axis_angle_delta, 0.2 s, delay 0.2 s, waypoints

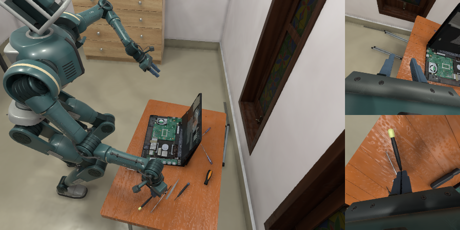R 497 -407 56, -1 0 -100, -73 68 0, 1. L 492 297 212, 70 -6 -71, -8 -100 0, 40. Base. Camera 520 -906 1069, 5 70 -71, 100 -2 5

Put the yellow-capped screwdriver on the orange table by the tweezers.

right position: 0.0 0.0 0.0; rotation: 0.42 -0.89 -0.16 0.1; gripper: 0.0
left position: 0.0 0.0 -0.1; rotation: -0.67 0.53 0.52 0.9
base: 0.1 0.1 6.6
